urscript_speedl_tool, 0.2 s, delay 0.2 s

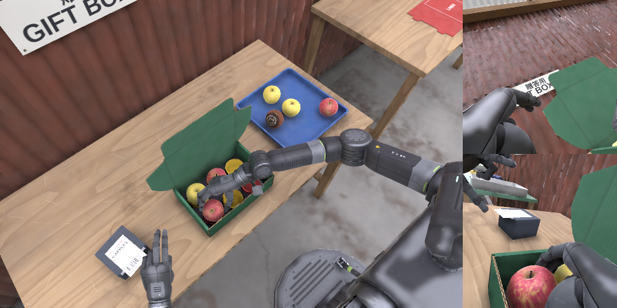R -84 989 378, -29 86 -43, -95 -31 2, 65, tips 15 7 125, 24 88 125, 6 86 125, -10 42 56, -22 42 51. L -209 885 221, -10 37 92, 4 93 -37, 96, tips 15 12 123, 24 -105 124, 6 -106 125, -10 -40 67, -21 -39 60. Camera 1855, -2 86 51, 100 2 0

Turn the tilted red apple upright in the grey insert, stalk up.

speedl(in_tool([-0.017, -0.007, 0.011, -0.07, 0.37, 0.08]), a=5) # right
rq_move(121) # right
set_thumb([0.000, 0.000, 0.000]) # right
set_index([0.000, 0.000, 0.000]) # right
set_middle([0.000, 0.000, 0.000]) # right
set_ring([0.000, 0.000, 0.000]) # right
set_little([0.000, 0.000, 0.000]) # right
speedl(in_tool([0.000, 0.000, 0.000, 0.00, 0.00, 0.00]), a=5) # left
rq_move(0) # left
set_thumb([0.000, 0.000, 0.000]) # left
set_index([0.000, 0.000, 0.000]) # left
set_middle([0.000, 0.000, 0.000]) # left
set_ring([0.000, 0.000, 0.000]) # left
set_little([0.000, 0.000, 0.000]) # left
